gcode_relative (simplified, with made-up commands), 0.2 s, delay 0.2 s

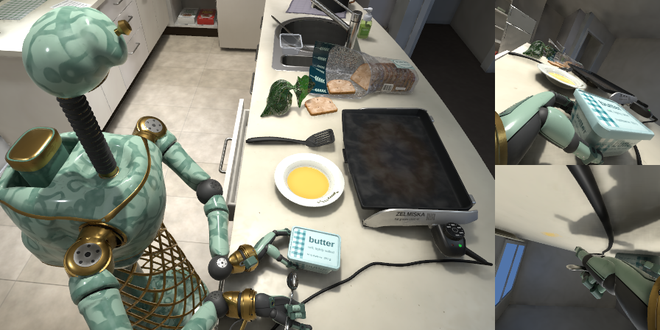R 511 -219 94, 72 -31 62, 68 48 -56, 0, tips 54 80 66, 19 40 48, 4 38 45. L 493 -43 23, 95 -9 -29, -10 -100 -1, 71, tips 13 5 105, 17 -81 106, 3 -76 106. Camera 404 -418 751, -6 67 -74, 100 10 0

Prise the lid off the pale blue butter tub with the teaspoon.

T2 G91 G1 X-3.1 Y3.0 Z-1.3 A-0.3 B0.3 C-2.7 S56.0
